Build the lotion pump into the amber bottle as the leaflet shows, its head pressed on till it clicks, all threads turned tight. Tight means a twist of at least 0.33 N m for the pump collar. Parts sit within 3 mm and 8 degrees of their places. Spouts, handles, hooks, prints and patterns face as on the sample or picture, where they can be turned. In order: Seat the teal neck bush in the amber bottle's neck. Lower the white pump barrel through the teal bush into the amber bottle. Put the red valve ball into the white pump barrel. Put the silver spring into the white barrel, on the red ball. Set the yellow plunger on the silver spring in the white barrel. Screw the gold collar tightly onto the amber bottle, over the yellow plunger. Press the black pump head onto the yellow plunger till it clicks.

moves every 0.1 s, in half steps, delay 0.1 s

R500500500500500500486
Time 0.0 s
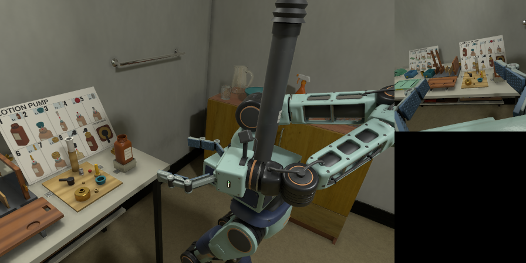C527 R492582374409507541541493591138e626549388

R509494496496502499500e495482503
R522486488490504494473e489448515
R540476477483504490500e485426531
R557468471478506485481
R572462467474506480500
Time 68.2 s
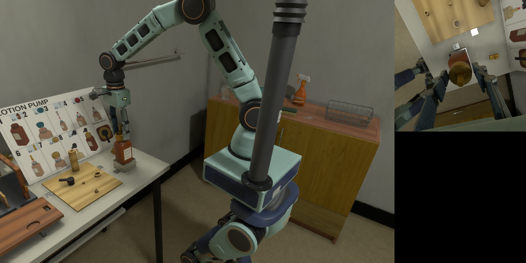C527 R429615463500600500417500555057e501499441

R500500500500396500500
R500500500500396500500
R500500500500396498500
R500500500500396498500
R500500500500396500500
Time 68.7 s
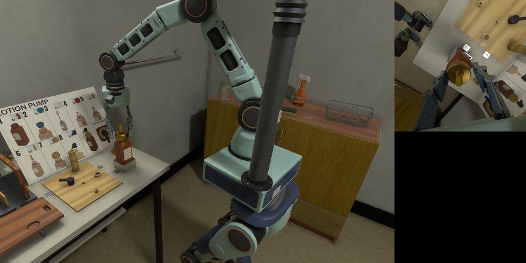C527 R429615463501600500408501461057e502499447

R502500500500394500500
R502500501500396500500
R500502502500396500500
R500500502500396500500
R500500500500394498500
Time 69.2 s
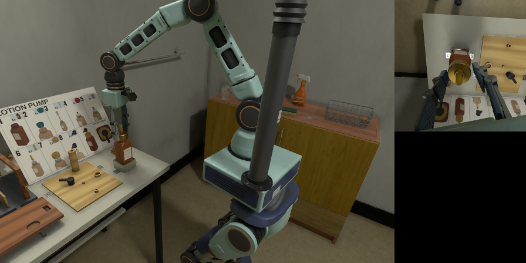C527 R430615463500600500482500402057e504500453

R500500500500394498500
R500500500500396500500
R500500502500396500500
R500500502500396500500e505512536
R498502500500396500500
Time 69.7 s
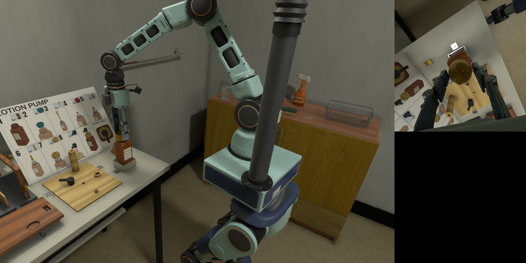C527 R430615464501600500573499432057e505501460

R500500500500396500500
R500500498500394500500
R498500500500398500500
R498500500500398498500
R500500500500396498500
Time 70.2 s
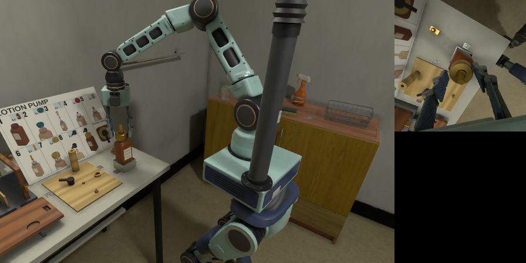C527 R430615464501600500597499523057e507504469

R500500500500394500500
R500502500500396500500
R500502498500396500500
R500500500498398500500
R500500500498408500500
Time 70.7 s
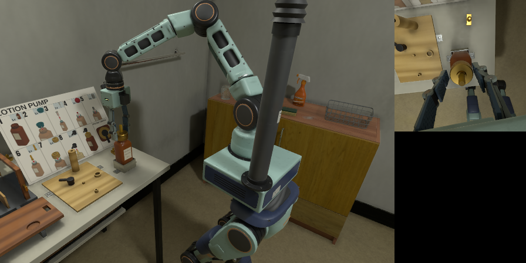C527 R429615463501600500534500594057e508509477

R500500500500426500500
R500500498500456500500
hold
hold
R500502502500500500480
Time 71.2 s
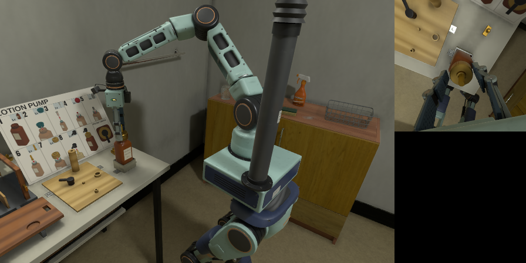C527 R429615463501600499489501599057e508512483

hold
R500500500
hold
hold
hold
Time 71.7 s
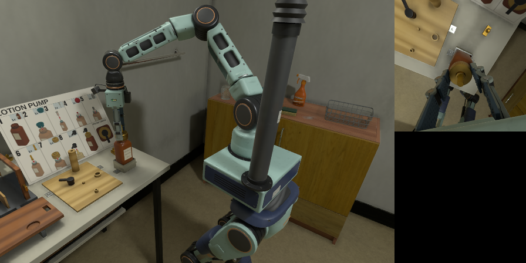C527 R429615463501600499489501599048e508512483

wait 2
R500500500500544500500
R500500500500588500500
R502500500500604500500
R502500500500606500500
R501500498500606500500
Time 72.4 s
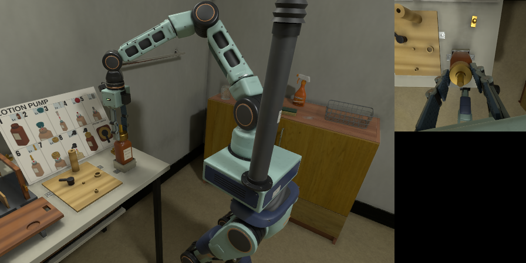C527 R429615464500600500540500592047e508509478

R500500498500606500500
R500500498500604500500
R500500498498604500500
R500500498498604500500
R500500498498604500500
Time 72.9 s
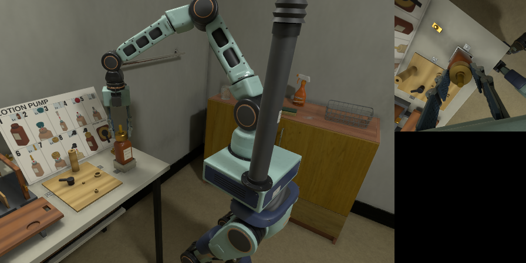C527 R430615464501600500599499516047e507504468

R500500498500606500500
R500500498500606500500
R500502500500604500500
R500502500500604500500e497494480
R500502500500606500500
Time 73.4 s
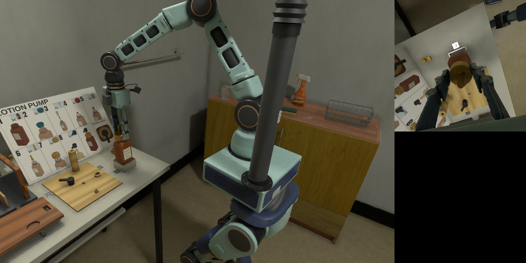C527 R430615464501600500568499426047e505501460

R500502498500606500500
R500502498500602500500
R500502498500604500500
R500502498498606500500
R500502498498604500500
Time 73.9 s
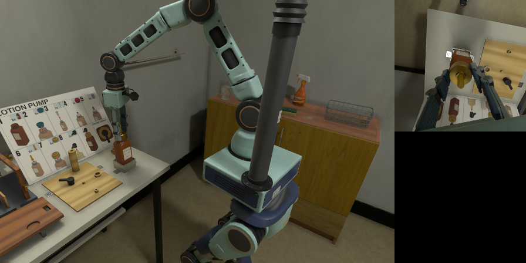C527 R430615464501600500475501403047e504500453

R500502498498604500500
R497500497498604500500
R498500499498604500500
R498500499499604502500
R500500498500604502500
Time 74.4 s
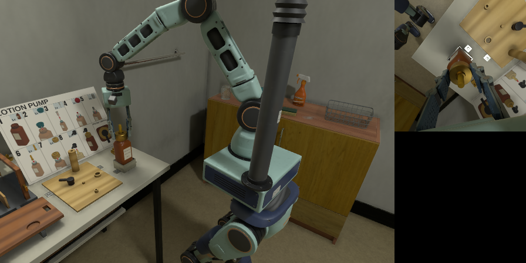C527 R430616463501600500405501469047e502500447

R498500500500602502500
R498500500500604502500
R499500502500606502500
R498500500500604500500
R500500500500604500500
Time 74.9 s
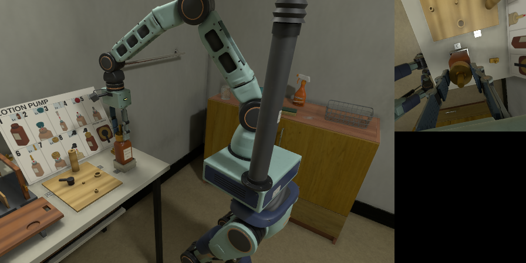C527 R430616463501600500422501562047e500500440

R500500500500604500500
R502500500500604500500
R500500500500592500500
R500500498500574500500
R500500498500544500500
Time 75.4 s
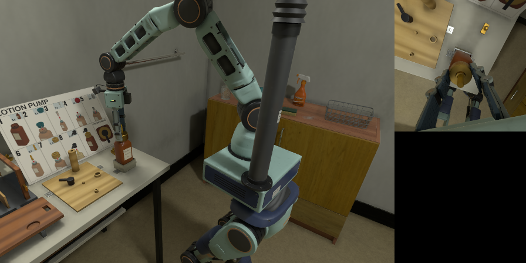C527 R429616464500600500505500600047e498501434

hold
hold
hold
R500500500498500500510
hold
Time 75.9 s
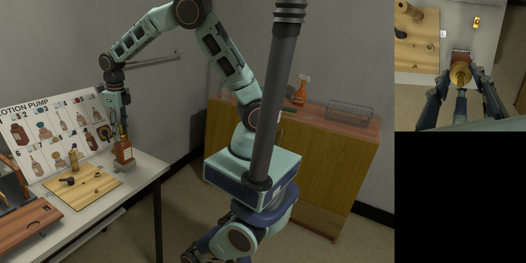C527 R429616464501600500524499597047e498501432

hold
hold
R502500500500476500500
R502500500500434500500
R500500500500404500500
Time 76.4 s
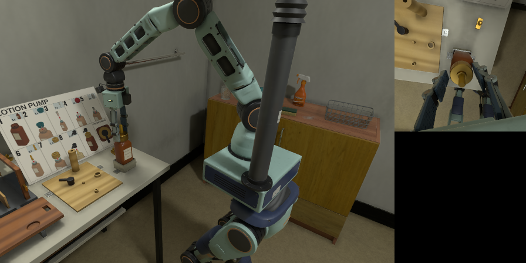C527 R430616463500600500510500600058e498501433

R500500500500396500500
R500498498500394500500
R500500500500396500500
R500500500500396500500
R500500500500394500500
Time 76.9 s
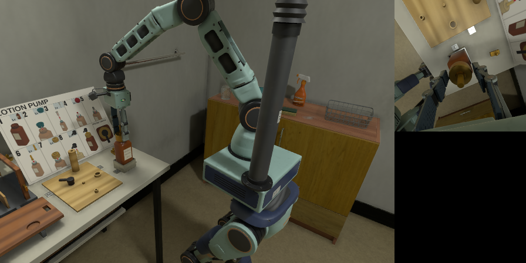C527 R430616463500600500423501564058e500500439

R502500500500394500500
R502500500500396500500
R500500500500396500500
R500500500500394498500e506502531
R500500500500394498500
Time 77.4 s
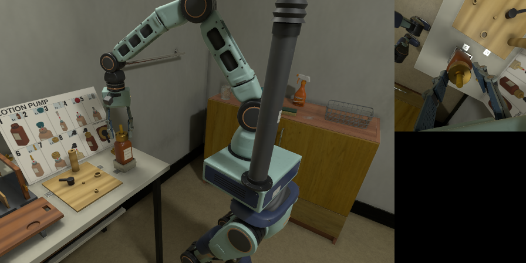C527 R430616463500600500405500469058e502499446

R500500502500396500500
R500500500500396500500
R500500500500396500500
R500500502500396500500
R502500501500394500500
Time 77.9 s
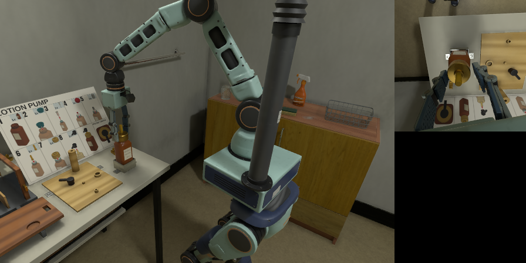C527 R430616463500600500474500404058e504500453

R500500500500402498500
R500500500500414498500
R498500500500440500500
R500500500500474500500
hold
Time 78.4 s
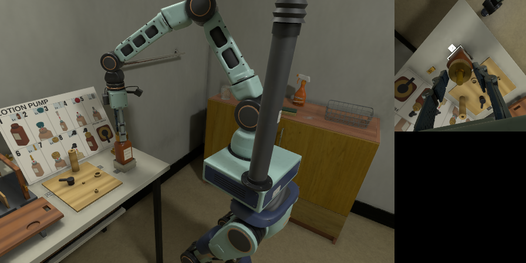C527 R430616464501600500547500412058e505501459

hold
R500502500500500500479
hold
R500500500
hold
hold
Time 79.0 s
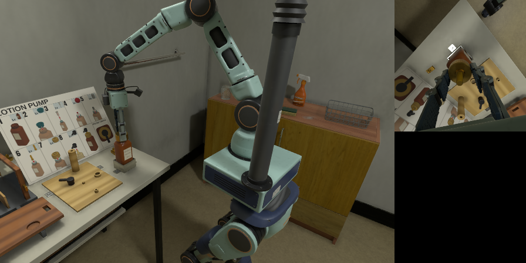C527 R430616463501600500547499412048e505501459

hold
hold
hold
R500500500500542500500
R500500500500584500500
R500500498500598500500
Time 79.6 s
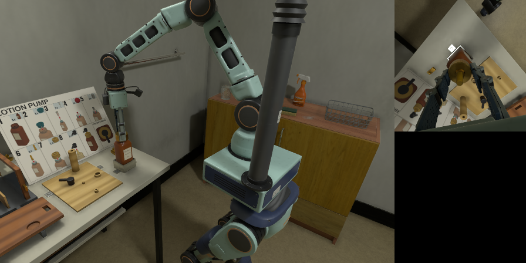C527 R430616464501600500536499407047e505501458

R500500498500600500500
R500500498500600500500
R500500498499598502500
R500500498499600502500
R499500496498600500500
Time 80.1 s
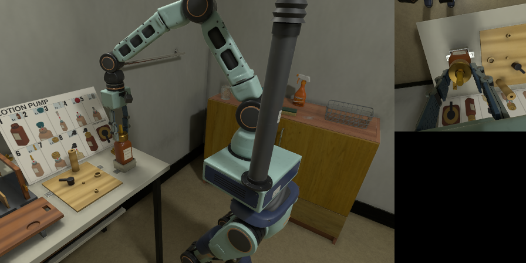C527 R430616464501600500446501416047e503500451

R499500496498598500500
R497500497499598502500
R498502499499600502500
R496500499500602500500
R495500497500604500500
